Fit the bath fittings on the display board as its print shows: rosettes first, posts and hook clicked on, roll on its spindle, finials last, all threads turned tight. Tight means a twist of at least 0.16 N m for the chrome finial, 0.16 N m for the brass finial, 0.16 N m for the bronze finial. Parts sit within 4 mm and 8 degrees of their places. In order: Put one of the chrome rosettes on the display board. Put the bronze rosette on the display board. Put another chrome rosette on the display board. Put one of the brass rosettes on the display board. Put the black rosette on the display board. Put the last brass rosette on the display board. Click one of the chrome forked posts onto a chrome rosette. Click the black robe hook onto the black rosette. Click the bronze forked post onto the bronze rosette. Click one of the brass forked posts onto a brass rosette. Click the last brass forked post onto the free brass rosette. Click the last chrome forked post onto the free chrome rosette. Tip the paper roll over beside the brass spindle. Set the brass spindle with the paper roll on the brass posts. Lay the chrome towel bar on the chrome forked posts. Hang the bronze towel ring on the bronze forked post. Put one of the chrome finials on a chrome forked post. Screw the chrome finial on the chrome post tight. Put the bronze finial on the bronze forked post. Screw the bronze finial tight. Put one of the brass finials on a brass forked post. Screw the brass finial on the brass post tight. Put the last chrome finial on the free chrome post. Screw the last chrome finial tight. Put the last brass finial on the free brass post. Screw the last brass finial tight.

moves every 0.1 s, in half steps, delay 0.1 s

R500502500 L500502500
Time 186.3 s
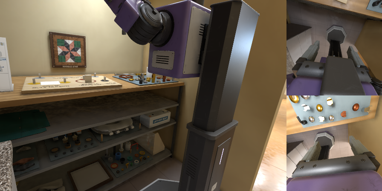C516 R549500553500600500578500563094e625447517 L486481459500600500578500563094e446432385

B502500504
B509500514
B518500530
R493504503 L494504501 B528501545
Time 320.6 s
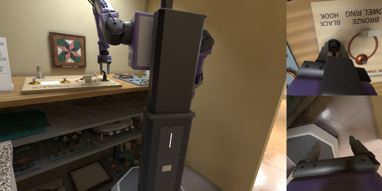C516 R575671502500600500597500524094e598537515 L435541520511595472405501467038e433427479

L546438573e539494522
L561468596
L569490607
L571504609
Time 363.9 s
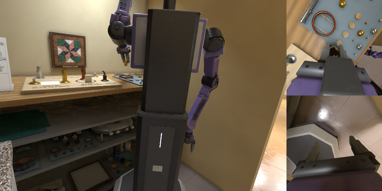C516 R590671487500600500600500497094e615537493 L463522561518590540593498463030e475412485

L355504438498444502500e479490479
L356504437498442500500e480492483
L356502433500442500500e482494487
L357504429498442502500e481496491
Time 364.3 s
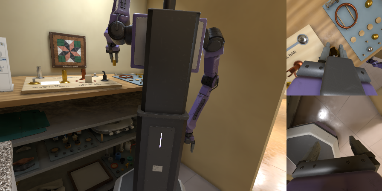C516 R590671487500600500600500497094e615537493 L443522553506590543599498489030e472411482

L359504425498442502500e492502503
L362504421498442502500e509510522
L364504418498442502500e517516537
L365502414498442502500e515520549
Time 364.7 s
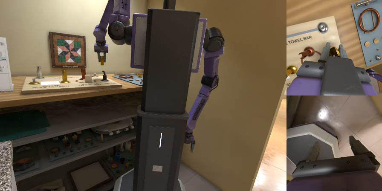C516 R590671487500600500600500497094e615537493 L419523539492590542597498524030e470411483

L367500412498442502500e497518546
L370500408498442502500e480516538
L373502403498442502500e464512527
L376502397498442502500e454512522
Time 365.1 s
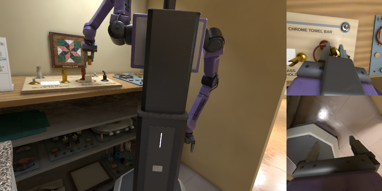C516 R590671487500600500600500497094e615537493 L401523527481591537587498550030e469413488

L378502391498442502500e451514519
L383502388498442502500e447514519
L387502385498442502500e445518518
L392502381498444502500e441518518
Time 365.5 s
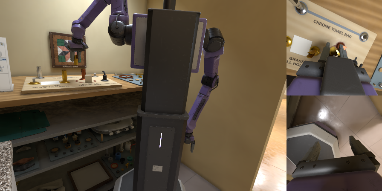C516 R590671487500600500600500497094e615537493 L382523511470591529567498574030e461415491

L395502378498444502500e437522517
L397502376498444502500
L399502374498442502500
L401504374498442502500
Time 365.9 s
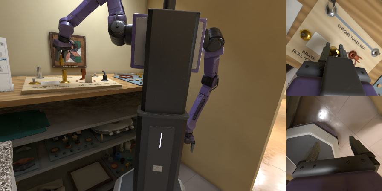C516 R590671487500600500600500497094e615537493 L364523490462591517538498593030e447419493

L401510374496440501500
L403524377496440501500e411554513
L408540383496442501500e405562510
L428562409498458502500e409558497
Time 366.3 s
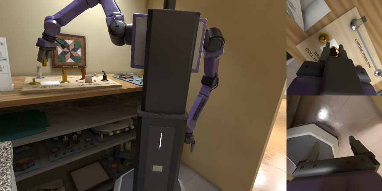C516 R590671487500600500600500497094e615537493 L349526471459591503506499600030e434426495

L451576436e422548483
L475572466
L488556484
L497536495
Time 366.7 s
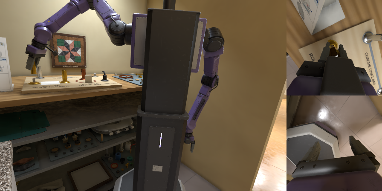C516 R590671487500600500600500497094e615537493 L343536463459591499496499600030e425432493

L498522498
hold
L500506500
hold
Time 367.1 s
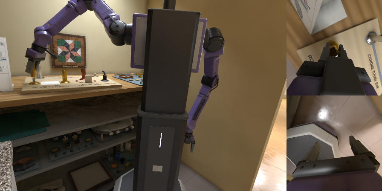C516 R590671487500600500600500497094e615537493 L342539462459591498496500600030e421434491

hold
L502502500
L500506500
L500512500500500498500
L500514500
L500516500
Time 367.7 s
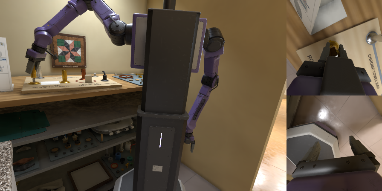C516 R590671487500600500600500497094e615537493 L342540463459591499496500600030e421434491

L500516498
L502518498
L502516498
L502518500
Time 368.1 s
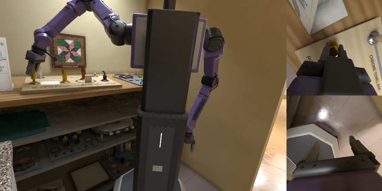C516 R590671487500600500600500497094e615537493 L342543462459591499496500600030e420435490

L500516500
L500518500
L500516500
L502516500
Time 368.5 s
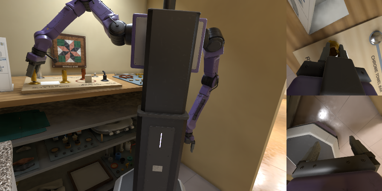C516 R590671487500600500600500497094e615537493 L342545462459591499496500600030e418436489

L502516500
L502516500
L500520500
L500526500
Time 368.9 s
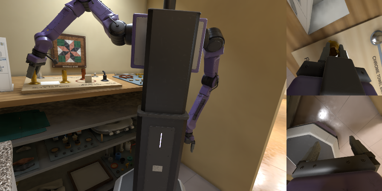C516 R590672487500600500600500497094e615537493 L342546463459591498496500600030e417436488

L500530500
L500536500
L500540500
L496506501500500500500
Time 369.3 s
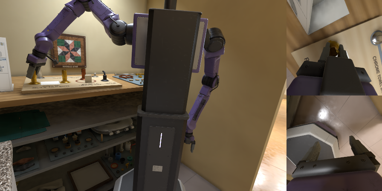C516 R590672487500600500600500497094e615537493 L342547463459591498496500600030e417437488

L498506500
hold
hold
hold
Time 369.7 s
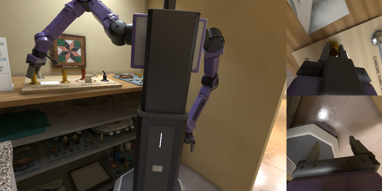C516 R590672487500600500600500497094e615537493 L342547463459591498496500600030e417436488

hold
L502502500502500498500
L502498500
hold
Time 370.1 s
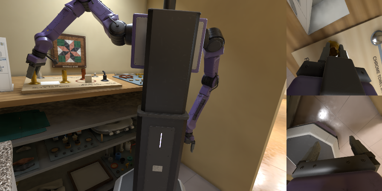C516 R590671487500600500600500497094e615537493 L342547463459591498496500600030e417436488

hold
hold
hold
L500498500502498500513
hold
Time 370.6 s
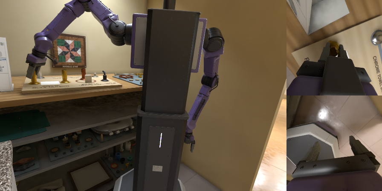C516 R590671487500600500600500497094e615537493 L342547463460591498497500600030e417436488

hold
L502500498500500500500
L500486498
L500458498
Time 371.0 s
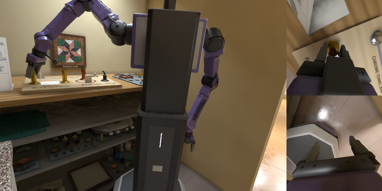C516 R590671487500600500600500497094e615537493 L342546462459591499496500600043e418436488

L505426505
L516402514
L536406533
L558430559e593466554
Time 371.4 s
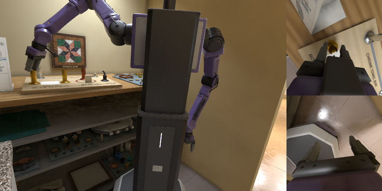C516 R590671487500600500600500497094e615537493 L344532464459591499496500600043e426431493

L580460578e601474557
L593484594e608482560
L601496600e613488555
L604502602e618494552
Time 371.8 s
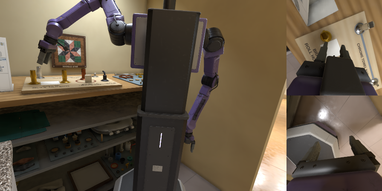C516 R590671487500600500600500497094e615537493 L355527476459591498496500600043e438427500

L604502602e622502548
L604502602e627510545
L604504602e630518537
L604504602e633526530
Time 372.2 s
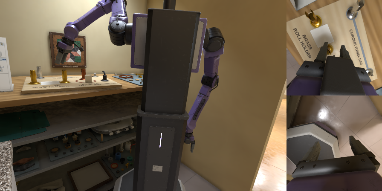C516 R590671487500600500600500497094e615537493 L371527492459591498496500600043e458427508

L595504595e624530520
L583502581e607528512
L560504559e576522505
L535504535e544512500
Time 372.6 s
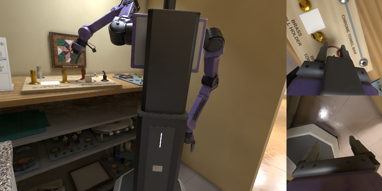C516 R590671487500600500600500497094e615537493 L387526507459591498496500600043e481432512

hold
hold
hold
hold
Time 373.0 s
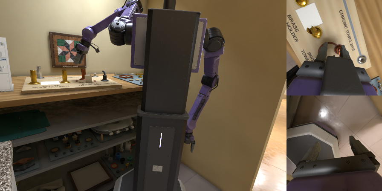C516 R590671487500600500600500497094e615537493 L389527509459591498496500600043e483433512

hold
B500500493
B500500481
B500500465
L504502503 B500500452
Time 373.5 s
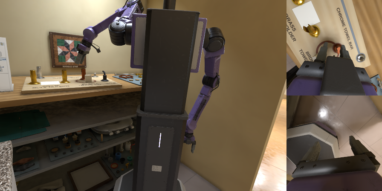C516 R592671484500600500600500492094e618537489 L392527516459591500501500600043e486433514

R502504498 B500500441
B500500432
L502502502 B500500426
B500500422
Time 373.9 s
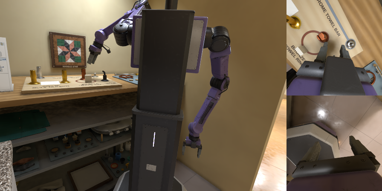C516 R600672472500600500597500474094e625537471 L410527540460591508519500598043e501433521

B500500421
B500500422
B500500427
B500500435
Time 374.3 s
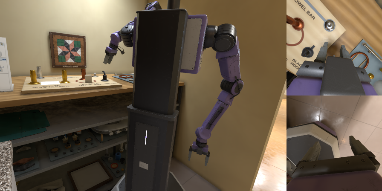C516 R605672457500600500590500456094e629537454 L432527562462591516538500592043e516433524

B500500445
L496502499 B500500457
B500500470
L496502499 B500500484
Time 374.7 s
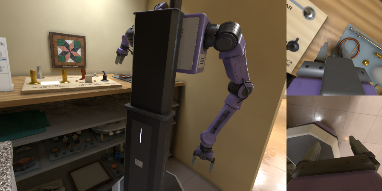C516 R607672446500600500582500443094e630537438 L451527575465591521551500586043e530433525

R500502502 L496502497
hold
hold
hold
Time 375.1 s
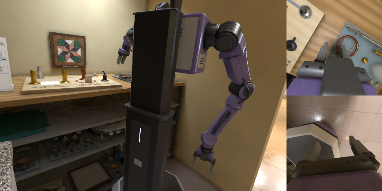C516 R607672444500600500581500441094e630537435 L453527576465591522553500585043e532433525

L500502500
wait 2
Le496494497
Le475472492
L500502498e452452485
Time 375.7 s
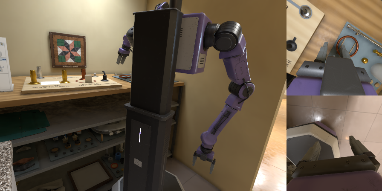C516 R607672445500600500581500441094e630537435 L453527576465591522553500585043e532433525

Le436440481
Le430442480
Le432448480
Le434456482
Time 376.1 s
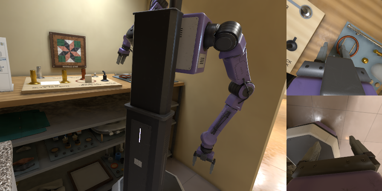C516 R607672445500600500581500442094e630537435 L453527575465591521553500585043e520423522

Le440462483
Le444468484
L506502503500502500500e452474485
L531504507496512499500e472482482
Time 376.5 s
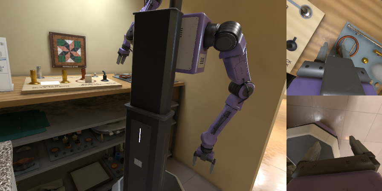C516 R607672445500600500581500441094e630537435 L453527576466591522553500585043e511417520

L565506513494524499500
L602508519490538499500
L628508525486548498500
L644508527484552498500
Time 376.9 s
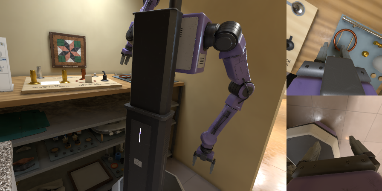C516 R607672445500600500581500442094e630537435 L463528578469592523564502577043e511416517

L648510528484556496500
L650512528484556496500
L650512526482556495500
L652510526482556495500
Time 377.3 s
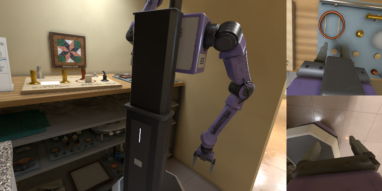C516 R607672445500600500581500441094e630537435 L489529583478595523585508551043e516417514

L654510526482556495500
L652510526484558496500
L652512526484558496500
L652512526484558496500
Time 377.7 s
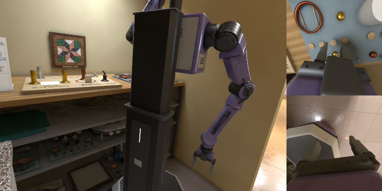C516 R607672445500600500581500441094e630537435 L510530586485597520596510526043e518418515

L652512526482556495500
L652510526482556495500
L650510526482556495500
L650510524484556496500
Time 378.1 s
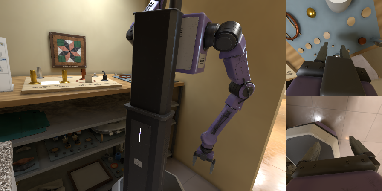C516 R607672445500600500581500442094e630537435 L534531590492599514599509495043e520422521

L650512524485556494500
L648514524485558494500
L646516525482558495500
L636518524484554496500
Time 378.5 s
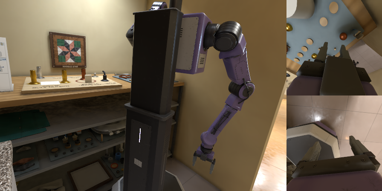C516 R607672445500600500581500442094e630537435 L557533594497600507593505464043e524430529

L618522519486548496500
L585526514490532497500
L553528508
L526524504
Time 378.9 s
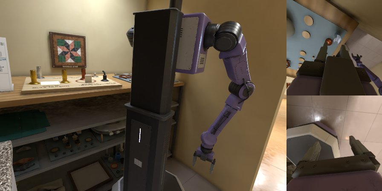C516 R607672445500600500581500441094e630537435 L576537598499600500581500442043e529445539

L510520501500502498500
hold
hold
L500504500
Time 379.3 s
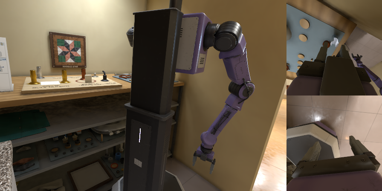C516 R607672445500600500581500441094e630537435 L577539598500600500581500441043e530446539

hold
hold
L502520500
L504540501
L504560503500502500500
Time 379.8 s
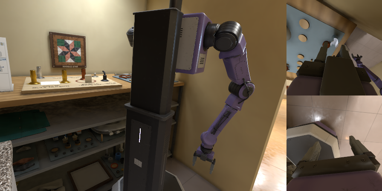C516 R607672445500600500581500441094e630537435 L577540598500600500581500441043e530447539

L504566503
L502566502
L500558500
L500540500
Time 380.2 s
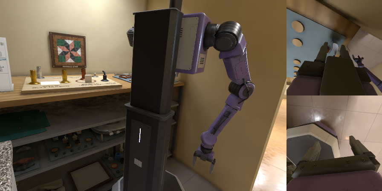C516 R607672445500600500581500442094e630537435 L578551598500600500580500440043e532454542

hold
hold
L500504498500500500460
L500502498500500500460
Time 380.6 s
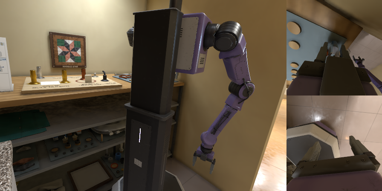C516 R607672445500600500581500441094e630537435 L578553598500600500580500440041e533455542

L500502500500500500460
L500502500
L500498500
L500478500
L500454500
L500438500
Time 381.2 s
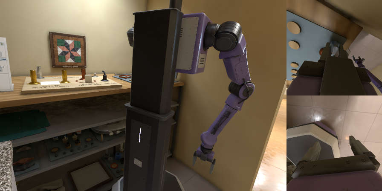C516 R607672445500600500581500442094e630537435 L578553598500600500580500440029e533455542

L498434500
L498454498
hold
L500492500
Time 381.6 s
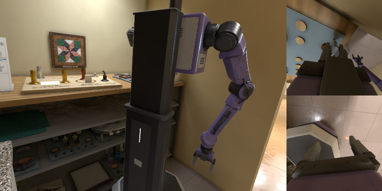C516 R607672444500600500581500441094e630537435 L578543598500600500580500440029e531449540

hold
hold
hold
L467500493
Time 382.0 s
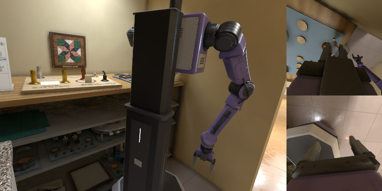C516 R607672445500600500581500441094e630537435 L578542598500600500580500440029e531449540

L433500488
L393496482
L368496477500502500500
L354494475
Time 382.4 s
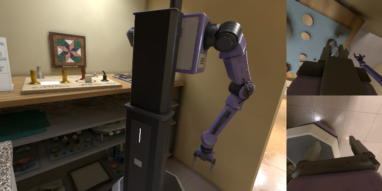C516 R607672445500600500581500441094e630537435 L568542596500600500580500440029e527443539

L348496474
L348496472
L348496472498502502500
L348496472
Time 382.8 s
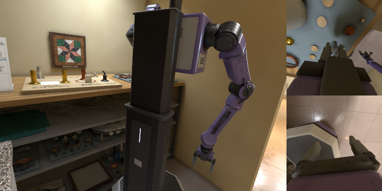C516 R607672445500600500581500442094e630537435 L541541592500600500580500440029e511429537

L348496472
L348496472500502500500e418462478
L348496472500504500500
L348496472
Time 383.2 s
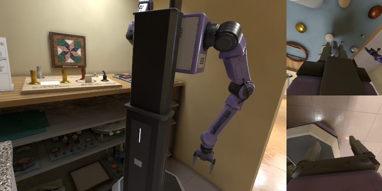C516 R607672445500600500581500442094e630537435 L520540588501600500579500439029e501424535

L348496472
L349496470500502502500
L349496470
L349496468500502502500
